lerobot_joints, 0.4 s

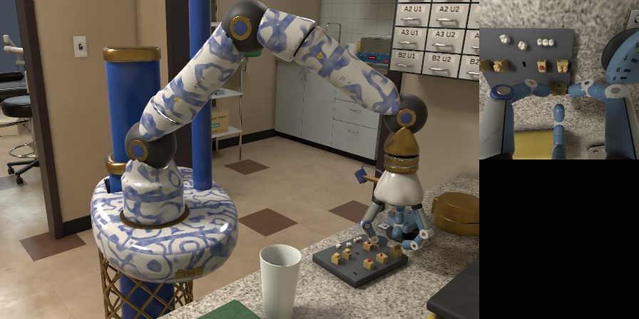R joints -49 35 2 87 -5 54 -21, 407 401 40, 7 2 -100, 27 96 3, 32, tips 0 -24 133, 21 12 133, -21 12 133. Torso joints 518. Base. Camera 995 -148 463, -88 34 -32, 35 94 1
{"j1.pos": -48.6, "j2.pos": 34.9, "j3.pos": 2.4, "j4.pos": 87.5, "j5.pos": -4.6, "j6.pos": 54.5, "j7.pos": -21.2, "grip.pos": 22, "thumb_x.pos": 0.0, "thumb_y.pos": -23.7, "thumb_z.pos": 133.0, "index_x.pos": 20.8, "index_y.pos": 11.9, "index_z.pos": 132.7, "middle_x.pos": -20.9, "middle_y.pos": 12.2, "middle_z.pos": 133.1, "t1.pos": 518.2, "forward.pos": 0.0, "left.pos": 0.0, "turn_left.pos": 0.0}

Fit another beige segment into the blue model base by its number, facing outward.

{"j1.pos": -48.6, "j2.pos": 35.7, "j3.pos": 2.4, "j4.pos": 88.6, "j5.pos": -4.8, "j6.pos": 52.6, "j7.pos": -21.0, "grip.pos": 22, "thumb_x.pos": 0.0, "thumb_y.pos": -23.8, "thumb_z.pos": 133.0, "index_x.pos": 20.6, "index_y.pos": 11.7, "index_z.pos": 132.7, "middle_x.pos": -21.0, "middle_y.pos": 12.3, "middle_z.pos": 133.0, "t1.pos": 518.2, "forward.pos": 0.0, "left.pos": 0.0, "turn_left.pos": 0.0}
